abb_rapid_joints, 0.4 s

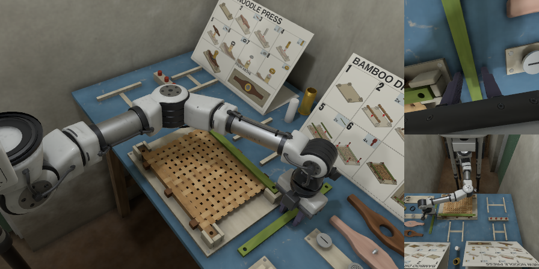R joints -12 86 85 84 -86 -95 108, 744 -292 14, 0 0 -100, 1 -100 0, 36. Torso joints 569. Base. Camera 256 -480 739, 46 53 -71, 79 -61 7
MoveAbsJ [-11.6,86.5,84.8,83.9,-86.0,-94.9,107.8], vmax, fine, tool0;
g_MoveTo 35.8;
Set_torso [568.5];
Set_base [0.0,0.0,0.0];

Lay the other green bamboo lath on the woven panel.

g_MoveTo 0.0;
Set_base [-0.1,0.0,0.0];
